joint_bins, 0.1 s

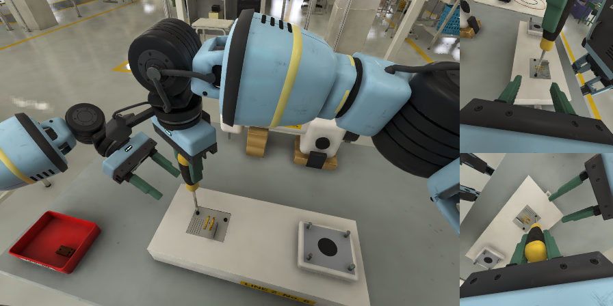R joints 117 -5 -84 82 -84 96 -52, 419 109 221, 1 1 -100, 65 76 1, 29. L joints 81 55 -67 95 131 -75 101, 446 182 137, -27 -81 -52, -95 31 1, 59. Torso joints 459. Base. Head 6 45. Camera 162 8 528, 71 7 -70, 10 -99 0

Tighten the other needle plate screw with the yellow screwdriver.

130 129 124 129 131 124 173 1 127 128 128 127 128 128 127 136 129 128 128 128 128 128
